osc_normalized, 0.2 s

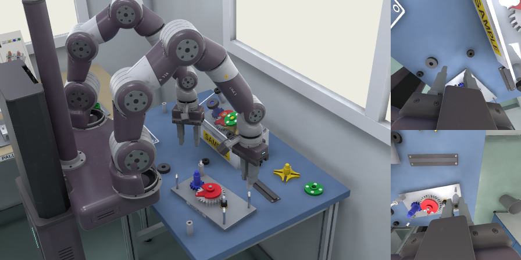R 370 -263 131, 1 0 -100, 17 -99 0, 17. L 339 27 105, -4 -5 -100, 70 -71 1, 42. Base. Camera -290 -1153 998, 41 74 -54, 86 -51 -4

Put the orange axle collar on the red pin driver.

[0.002, 0.000, -0.001, 0.000, 0.000, 0.000, 1.00, 0.060, 0.289, -0.045, -0.020, 0.015, -0.047, 0.11, 0.000, 0.000, 0.000]
